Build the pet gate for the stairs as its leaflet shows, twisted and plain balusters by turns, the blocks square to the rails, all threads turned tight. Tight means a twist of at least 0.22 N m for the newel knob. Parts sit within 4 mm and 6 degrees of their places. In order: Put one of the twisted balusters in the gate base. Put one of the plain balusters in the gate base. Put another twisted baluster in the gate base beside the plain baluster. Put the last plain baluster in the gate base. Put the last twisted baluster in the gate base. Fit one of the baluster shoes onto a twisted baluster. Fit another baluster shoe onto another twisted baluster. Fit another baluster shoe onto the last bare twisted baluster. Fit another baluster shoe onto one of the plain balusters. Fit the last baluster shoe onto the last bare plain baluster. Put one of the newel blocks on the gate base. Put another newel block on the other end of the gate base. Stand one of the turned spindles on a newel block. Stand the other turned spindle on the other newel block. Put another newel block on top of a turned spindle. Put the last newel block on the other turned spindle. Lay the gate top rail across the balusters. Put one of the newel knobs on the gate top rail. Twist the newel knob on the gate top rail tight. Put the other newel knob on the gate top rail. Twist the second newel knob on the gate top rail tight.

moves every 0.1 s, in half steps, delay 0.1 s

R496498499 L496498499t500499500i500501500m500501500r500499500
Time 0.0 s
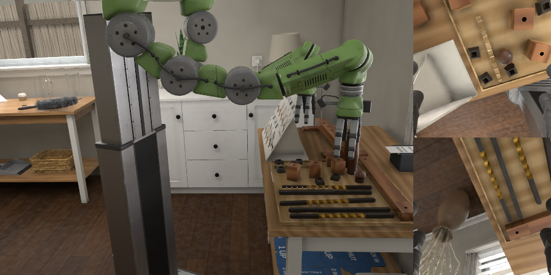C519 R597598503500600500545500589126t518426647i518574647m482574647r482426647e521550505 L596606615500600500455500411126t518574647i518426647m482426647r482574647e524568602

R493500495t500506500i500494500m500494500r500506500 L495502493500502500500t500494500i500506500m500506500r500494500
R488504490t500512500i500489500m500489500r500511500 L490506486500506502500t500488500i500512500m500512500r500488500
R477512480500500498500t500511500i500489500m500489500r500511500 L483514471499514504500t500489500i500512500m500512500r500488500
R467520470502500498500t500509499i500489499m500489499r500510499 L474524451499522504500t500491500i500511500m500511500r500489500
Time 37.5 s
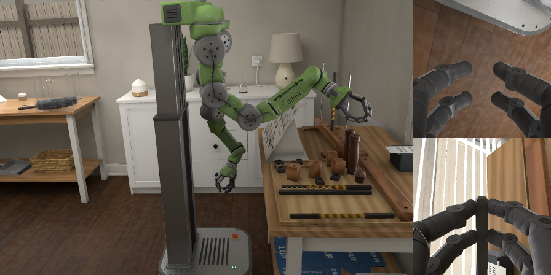C519 R642597580561547436440580502006t518489646i518511646m482510646r482489646e536603610 L510739726464593502409466475020t518518646i518482646m482482646r482518646e501617696

R531430570472478486500
R528428569472478486500
R525428570472478486500
R523428570472480486500
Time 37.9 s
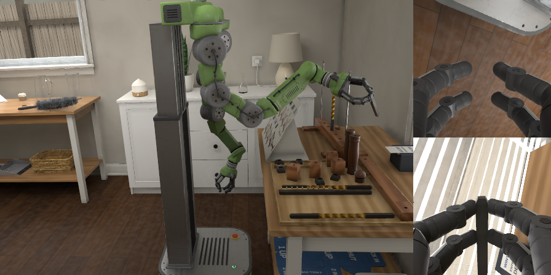C519 R650581595574527439449582475006t518489646i518511646m482510646r482489645e538601615 L510739727464593502409466475020t518518646i518482646m482482646r482518646e501617696

R521430573470480486500
R520430574470480486500
R516434575470480486500
R513434578470480486500
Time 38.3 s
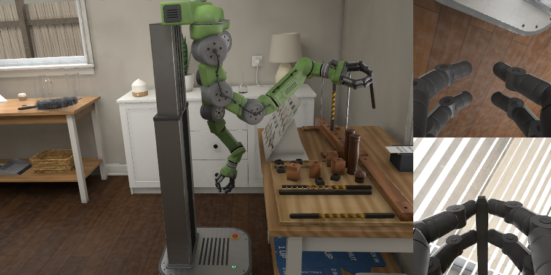C519 R655566611584507446461578451006t518489646i518511646m482510646r482489645e539600620 L510739727464593502409466475020t518518646i518482646m482482646r482518646e501617696

R511438580471480488500
R509442581469482489500
R509448585469482489500
R508454590469482489500
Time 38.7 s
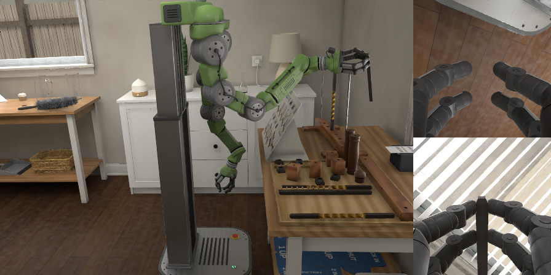C519 R658553629590490458475566429006t518489646i518511646m482510646r482489645e541598625 L510739727464593502409466475020t518518646i518482646m482482646r482518646e501617696

R505460595470480491500r500538475
R504470597468482493500
R503480600470482497500
R500490603472484498500
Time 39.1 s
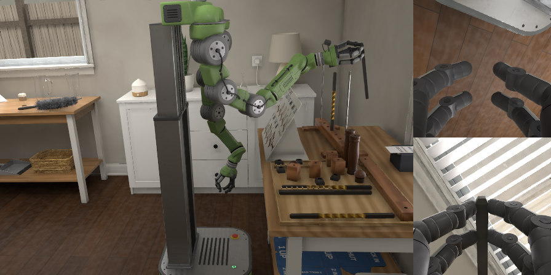C519 R660546651594477474488548413006t518489646i518511646m482510646r482489645e542595631 L510739727464593501409466475020t518518646i518482646m482482646r482518646e501617696

R495502602475484502500
R493510603477486505500
R491518602479488507500
R486524601480490509500
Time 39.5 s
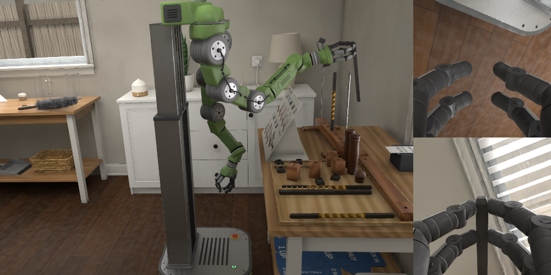C519 R660547674596476488496531405006t518489646i518511646m482510646r482489645e543592637 L510739727464593501409466475020t518518646i518482646m482482646r482518646e501617696

R479532599481492512500
R474534595482494514500
R469538592483496518500
R464542585481498519500
